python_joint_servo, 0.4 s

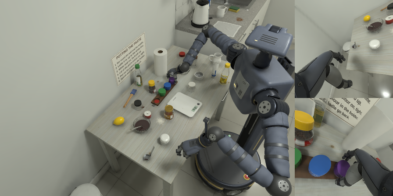R joints 87 79 -124 117 29 -72 123, 424 -464 800, 5 -2 -100, 50 -86 4, 71, tips 15 3 125, 24 89 126, 6 89 125, -10 41 60, -22 40 54. L joints 29 66 -27 132 51 -80 44, 460 280 952, 0 0 -100, -100 9 0, 70, tips 15 -4 124, 24 -89 125, 6 -89 126, -10 -40 66, -21 -39 60. Torso joints 678. Base. Camera 644 791 1957, 0 -68 -73, -99 8 -7
right.servo_j([1.514, 1.371, -2.171, 2.041, 0.513, -1.257, 2.148])
right.gripper.move(0.071)
right.move_thumb(0.015, 0.003, 0.125)
right.move_index(0.024, 0.089, 0.126)
right.move_middle(0.006, 0.089, 0.125)
right.move_ring(-0.010, 0.041, 0.060)
right.move_little(-0.022, 0.040, 0.054)
left.servo_j([0.499, 1.155, -0.466, 2.297, 0.883, -1.394, 0.773])
left.gripper.move(0.070)
left.move_thumb(0.015, -0.004, 0.124)
left.move_index(0.024, -0.089, 0.125)
left.move_middle(0.006, -0.089, 0.126)
left.move_ring(-0.010, -0.040, 0.066)
left.move_little(-0.021, -0.039, 0.060)
torso.move(0.678)
base.move(0.000, 0.000, 0.000)

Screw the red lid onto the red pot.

right.servo_j([1.533, 1.391, -2.154, 2.059, 0.534, -1.278, 2.121])
right.gripper.move(0.070)
right.move_thumb(0.015, 0.005, 0.125)
right.move_index(0.024, 0.090, 0.126)
right.move_ring(-0.010, 0.040, 0.065)
right.move_little(-0.022, 0.039, 0.060)
left.move_thumb(0.015, -0.004, 0.125)
left.move_index(0.024, -0.090, 0.126)
left.move_middle(0.006, -0.090, 0.126)
left.move_ring(-0.010, -0.040, 0.065)
